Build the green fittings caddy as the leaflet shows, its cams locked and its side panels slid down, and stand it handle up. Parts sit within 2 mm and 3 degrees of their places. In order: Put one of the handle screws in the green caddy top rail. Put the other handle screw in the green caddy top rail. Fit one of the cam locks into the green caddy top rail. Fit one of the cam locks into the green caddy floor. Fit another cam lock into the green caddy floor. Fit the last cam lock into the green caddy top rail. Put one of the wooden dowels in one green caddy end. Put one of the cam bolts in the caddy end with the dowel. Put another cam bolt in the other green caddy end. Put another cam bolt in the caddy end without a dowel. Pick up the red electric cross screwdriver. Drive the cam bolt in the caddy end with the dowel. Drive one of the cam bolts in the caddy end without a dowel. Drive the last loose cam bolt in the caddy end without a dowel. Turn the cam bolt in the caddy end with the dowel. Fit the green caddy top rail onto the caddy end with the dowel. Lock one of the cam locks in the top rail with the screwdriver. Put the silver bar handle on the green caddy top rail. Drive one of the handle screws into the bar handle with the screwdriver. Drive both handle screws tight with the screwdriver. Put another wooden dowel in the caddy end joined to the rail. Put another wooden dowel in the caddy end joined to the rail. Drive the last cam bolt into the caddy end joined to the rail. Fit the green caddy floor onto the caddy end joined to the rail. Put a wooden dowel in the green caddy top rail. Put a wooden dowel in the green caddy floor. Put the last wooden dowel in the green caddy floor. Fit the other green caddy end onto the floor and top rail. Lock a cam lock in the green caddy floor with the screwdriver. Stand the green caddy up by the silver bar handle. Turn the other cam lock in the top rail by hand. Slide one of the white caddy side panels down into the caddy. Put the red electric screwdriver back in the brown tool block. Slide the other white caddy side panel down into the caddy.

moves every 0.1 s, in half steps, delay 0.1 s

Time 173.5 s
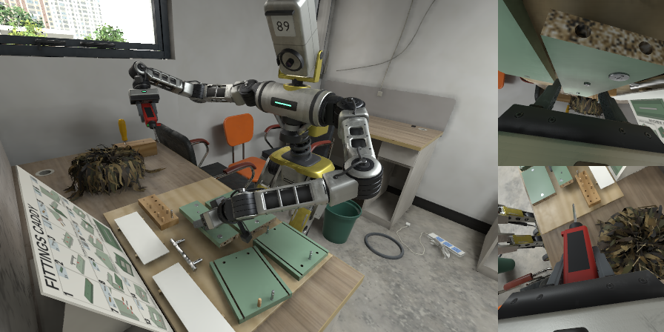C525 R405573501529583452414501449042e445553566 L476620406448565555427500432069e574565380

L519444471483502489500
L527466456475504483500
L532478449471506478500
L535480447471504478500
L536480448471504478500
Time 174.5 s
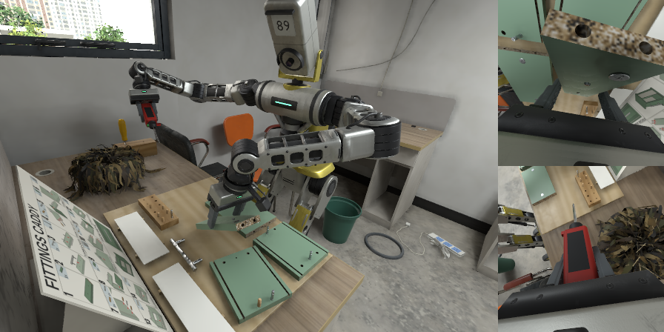C525 R405574501529583452414501449042e445553566 L492604382480596518421495439069e574539377

L535478447471504478500e490460507
L535476447469504477500
L536476448469504477500
L535474447471506478500
L535474447471506478500
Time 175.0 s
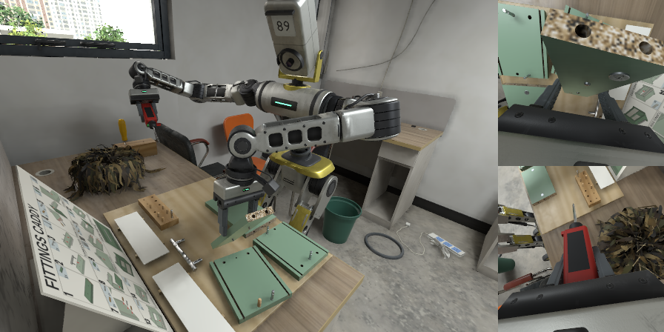C525 R405573501529583452414501449042e445553566 L501598367501600490418495443069e572529378

L535474447471504478500
L533474448471504478500
L533474448471504478500
L535474447469504477500
L535472447469504477500
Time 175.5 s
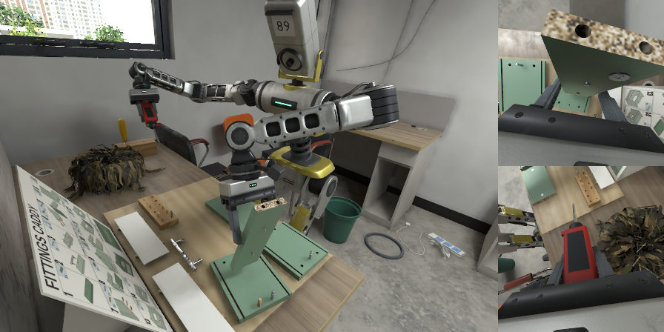C525 R405573501529583452414501449042e445553566 L511591353519591463415497448069e570524380

L533474451471504478500
L529480455473504481500
L519506471483504489500
L509530489492502494500e496526493
L503528497
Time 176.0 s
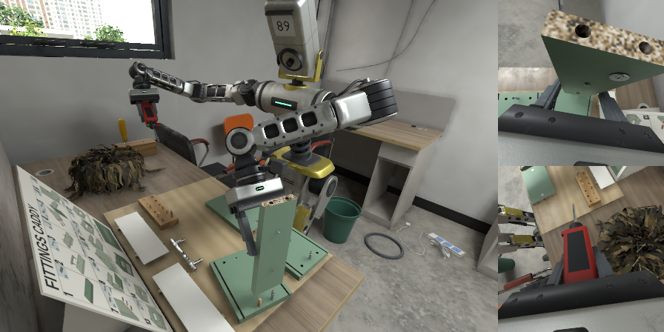C525 R405573501529583452414501449042e445553566 L518589342531577444413500451069e568522381

L500510500
hold
hold
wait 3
L500504503501500501500
L500510506
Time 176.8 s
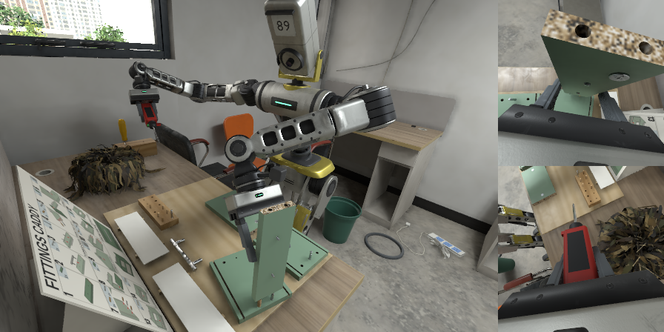C525 R405573501529583452414501449042e445553566 L518591342531576444413500451069e568525380

L501512504
L501510501
L500510500
L500510500
L500510500
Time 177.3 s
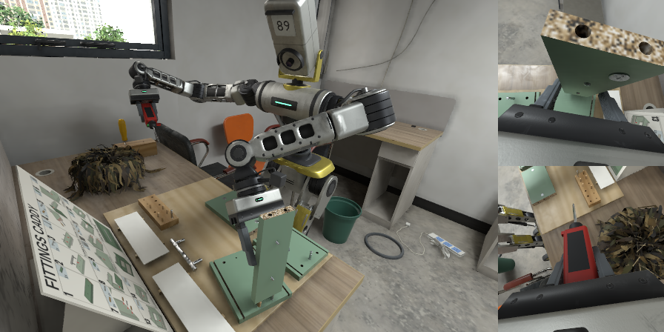C525 R405573501529583452414501449042e445553566 L518595342531577444413500451069e568526380

L500508500
hold
L501502501
hold
hold
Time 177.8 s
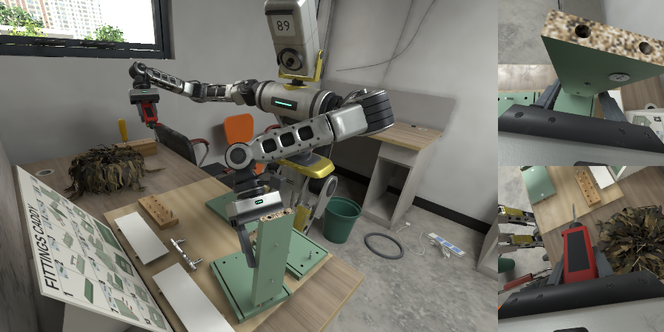C525 R405573501529583452414501449042e445553566 L518596342531577444412500452069e568527380

L500502500
hold
L500504500
L500512500
L500520500
L500524500
L500530500
L500534500503500500500
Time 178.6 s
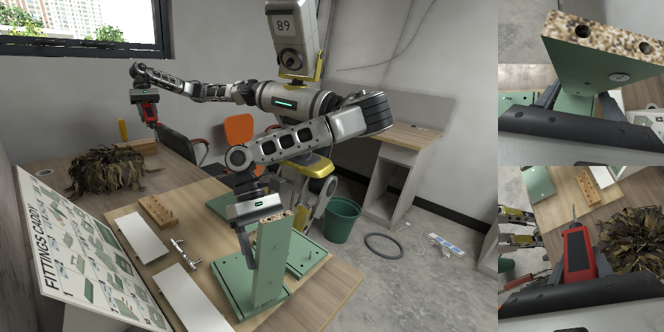C525 R405573502529583452414501449042e445553566 L518597343531576443412499452069e567528380

L500536500
L500538500
L500540500
L500544500
L500546500
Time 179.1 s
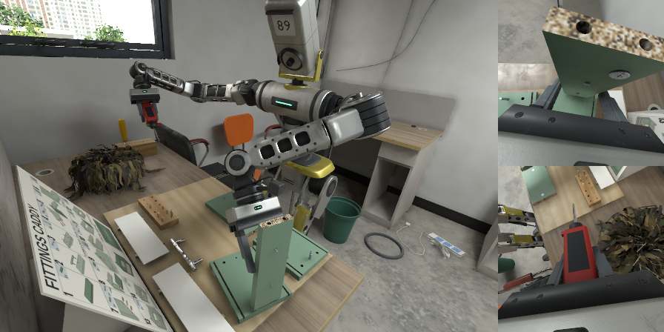C525 R406573502529583452414501449042e445553566 L518600342531575442413499452070e566529380

hold
hold
L500540500
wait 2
L500544500
L500548500
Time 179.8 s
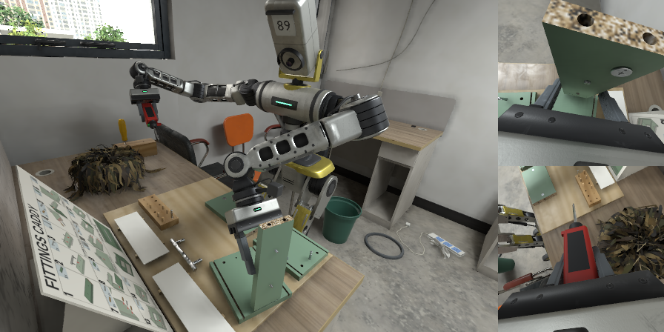C525 R406573502529583452414501449042e445553566 L518601342532574441413499451069e565530380

hold
L500540500
hold
hold
hold
hold
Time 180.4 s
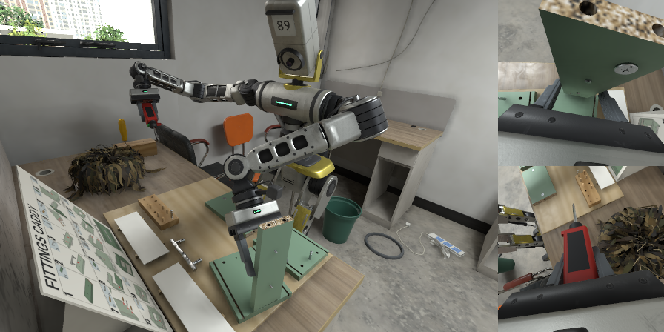C525 R406573502529583452414501449042e445553566 L518602342532575441413499451069e565531380

hold
L500536500
L500526500506502503500
L500516500504500501500
L501506499503500500500
L501500499500500500517
L501498499
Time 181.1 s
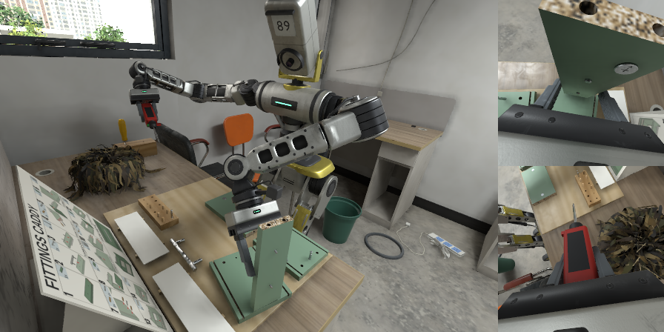C525 R405573501529583452414501449042e445553566 L518602343532575442413499451069e565530380

hold
L500498500
hold
hold
L499498501
L491482514
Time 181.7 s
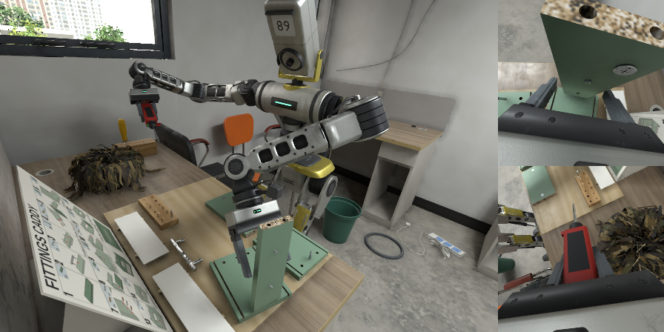C525 R405573501529583452414501449042e445553566 L518602342532575442413499451086e565530380

L486464528
L483448534501500501500
L484438532504500501500
L490420521507500504500
L496404510513500507500
